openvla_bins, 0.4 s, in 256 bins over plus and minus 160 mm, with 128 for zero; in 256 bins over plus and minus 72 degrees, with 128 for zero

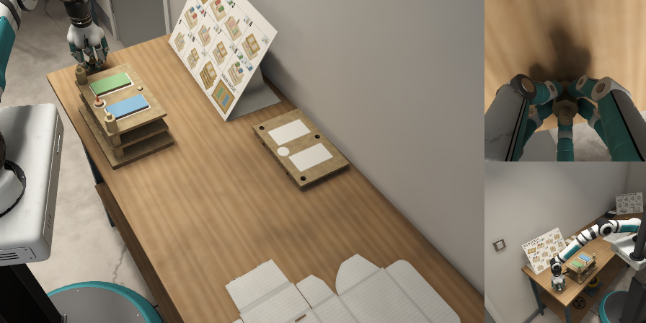R -464 -305 1461, -3 64 77, -80 -48 36, 22, tips 0 -19 147, 18 -6 147, 11 16 147, -11 16 147, -18 -6 147. Base. Camera 984, 4 -64 -77

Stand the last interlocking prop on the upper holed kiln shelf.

146 94 82 129 112 108 11 128 130 127 125 129 126 126 126 126 130 126 126 131 129 126 128 128 128
